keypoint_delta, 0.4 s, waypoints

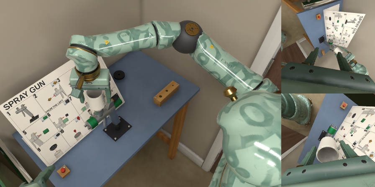R -150 630 486, 0 100 0, -100 0 1, 76. L -204 579 196, 0 64 77, -33 -73 60, 60. Base. Camera 905, 0 78 63, 100 0 0

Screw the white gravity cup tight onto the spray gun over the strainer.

R501500501472501500526500500 L500500501500500499500500499 B500500500
